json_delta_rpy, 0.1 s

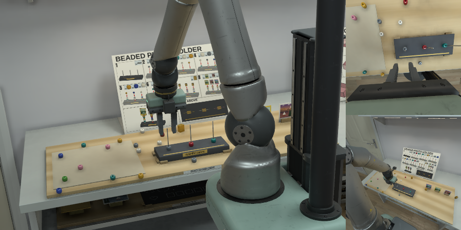R 176 -334 123, 0 -12 -99, -100 -3 0, 28. Base. Camera 416 990 682, -18 -92 -36, -97 22 -6

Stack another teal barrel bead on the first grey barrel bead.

{"arm": {"position": {"x": 21.7, "y": 7.1, "z": -5.7}, "rotation": {"roll": -1.1, "pitch": -0.1, "yaw": -0.2}}}
